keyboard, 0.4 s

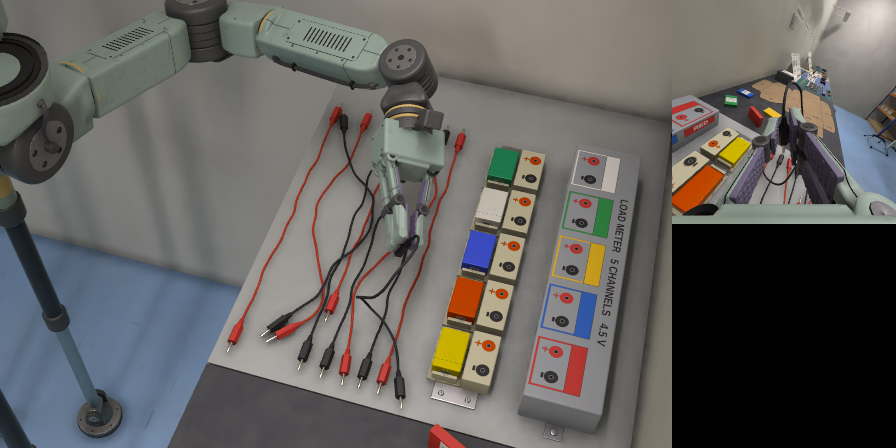R 81 906 737, -5 21 -98, -94 -34 -3, 12. Base. Camera 1084, -1 77 64, 100 1 0

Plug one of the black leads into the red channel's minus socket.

> d33 f19 s59 k3 q23 l4 x2
